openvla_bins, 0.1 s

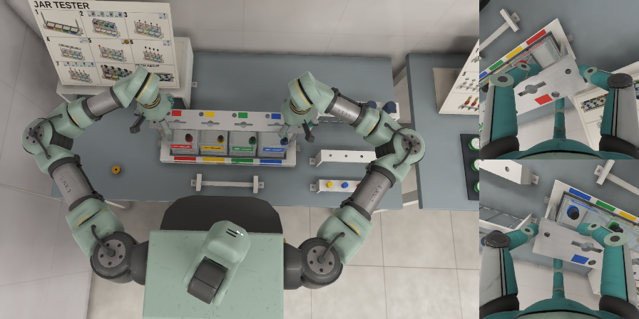R 166 -112 1095, 0 24 97, -98 -19 5, 70, tips 0 -43 146, 36 19 146, -40 20 146. L -246 -129 1098, -1 24 97, -100 -3 0, 69, tips 0 42 146, 37 -20 146, -38 -20 146. Base. Camera 1283, 0 -24 -97

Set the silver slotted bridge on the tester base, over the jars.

128 129 131 128 128 128 99 128 128 128 128 128 128 128 128 128 127 129 131 128 128 128 96 128 128 128 128 128 128 128 128 128 128 128 128
